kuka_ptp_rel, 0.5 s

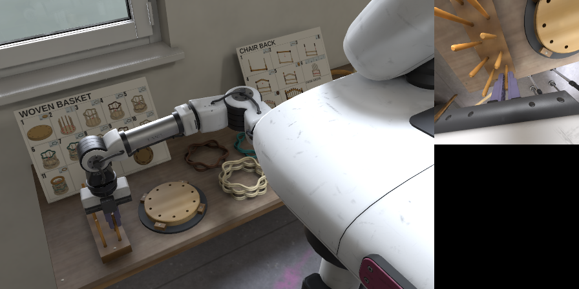R joints 7 97 -95 95 -83 85 -87, 654 345 99, 0 0 -100, -10 -99 0, 7. Torso joints 610. Base. Camera -59 389 813, 72 -36 -59, -47 -88 -5

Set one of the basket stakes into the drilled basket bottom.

PTP_REL {A1 0.92, A2 3.16, A3 3.41, A4 -0.21, A5 3.43, A6 3.14, A7 -0.84}
GRIP(0.3)
